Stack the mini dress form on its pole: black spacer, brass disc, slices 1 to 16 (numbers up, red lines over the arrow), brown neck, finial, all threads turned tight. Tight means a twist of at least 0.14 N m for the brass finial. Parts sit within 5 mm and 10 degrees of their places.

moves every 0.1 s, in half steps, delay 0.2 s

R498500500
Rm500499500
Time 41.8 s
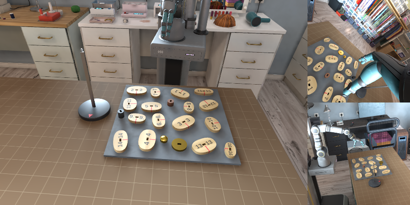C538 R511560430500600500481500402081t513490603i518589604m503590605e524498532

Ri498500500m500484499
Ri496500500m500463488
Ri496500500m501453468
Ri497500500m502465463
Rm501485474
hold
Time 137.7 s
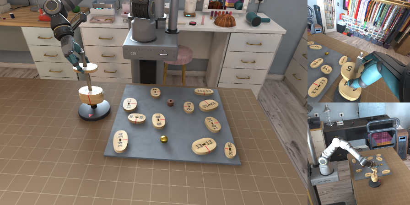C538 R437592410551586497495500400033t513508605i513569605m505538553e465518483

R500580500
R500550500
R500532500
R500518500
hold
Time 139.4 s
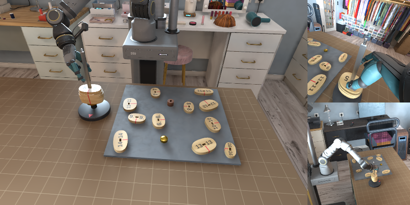C538 R437592410550586497495500400044t513501605i513578606m505537555e465518482

R524364493t500496499m500500504
R554392485500498500500
R587452477500496500500
R606512471500494500500
R613564471500492500500
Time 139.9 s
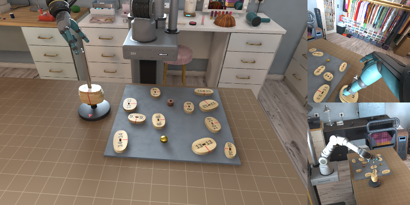C538 R442565409550587497495500400061t513489603i513589604m505536562e471510491

R609594470500492500500
R606608473500492500500
R604616473
R604618473500494500500
R602618473500494500500
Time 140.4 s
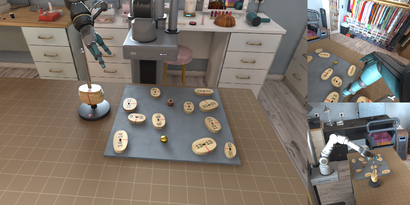C538 R463580403550586500500500400061t513490603i513589604m505536562e477510489

R602618473500494500500
R602616473500494500500
R602616473500494500500
R602616473500494500500
R601616474500492500500
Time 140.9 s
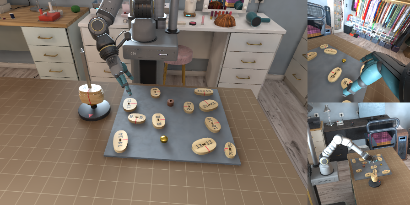C538 R481600398550586502504500400061t513490603i513589604m505536562e480515482

R600614474
R589600478500494500500
R569582482
R545552489
hold
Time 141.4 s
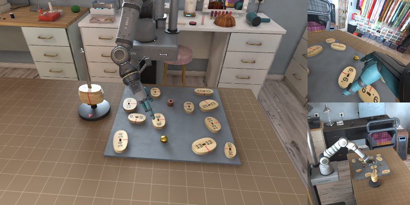C538 R499622393550586504508500400061t513490603i513589604m505536562e484526472

R509510498
hold
hold
hold
hold
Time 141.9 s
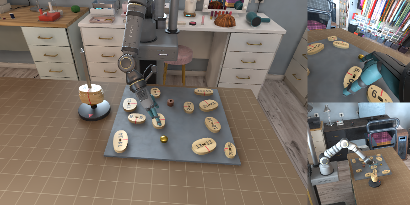C538 R503627392550586505509500400061t513490603i513589604m505536562e486531469

hold
R498500500t500503501i500496501
R498510500t500501501i500498501
R498522500
R500532500i500501500
R500536502
R500526502
hold
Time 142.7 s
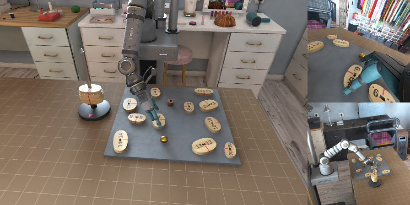C538 R504630392550586505509500400059t513491603i513588604m505536562e485533468

hold
hold
hold
R498502500t500506501i500495501
R498504500t500511501i500489501
Rt500506502i500495502
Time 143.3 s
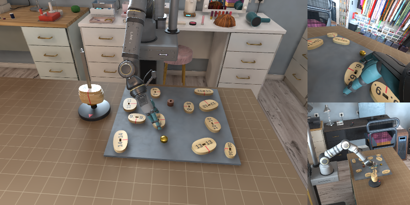C538 R503632393550586504509500400057t513492604i513586605m505536562e485535467

Rt500509502i500492502m500500498
R500500500t499515502i500485503m500500497
R500498500t500517501i501483502
R500482500t500515501m500500497
R496464501500502500500
